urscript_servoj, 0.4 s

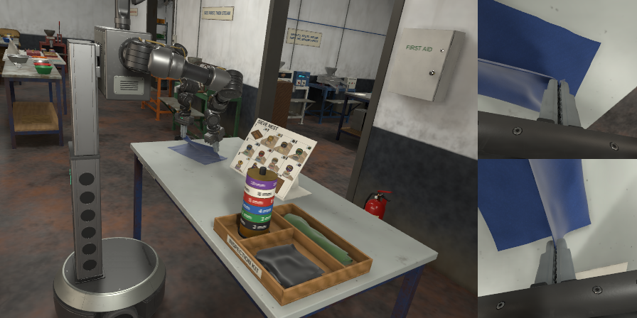R joints 80 9 -120 91 -42 -25 54, 533 -26 75, 31 22 -92, 86 35 37, 2. L joints 89 25 -132 110 -50 -13 -163, 431 220 82, 0 0 -100, -46 89 0, 3. Torso joints 858. Base. Camera -228 -1581 654, 47 81 -34, 88 -46 12
servoj([1.4024, 0.1541, -2.0941, 1.5849, -0.7251, -0.4436, 0.9361]) # right
rq_move(250) # right
servoj([1.5618, 0.4312, -2.3012, 1.9122, -0.8705, -0.2308, -2.8404]) # left
rq_move(249) # left
set_torso([0.858])
set_base([0.000, 0.000, 0.0000])

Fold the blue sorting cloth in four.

servoj([1.3379, 0.2137, -2.1732, 1.6940, -0.5345, -0.6513, 0.8561]) # right
rq_move(244) # right
servoj([1.4594, 0.4213, -2.2571, 1.9283, -0.9023, -0.3298, -2.8563]) # left
rq_move(255) # left
set_base([0.000, 0.000, -0.0001])
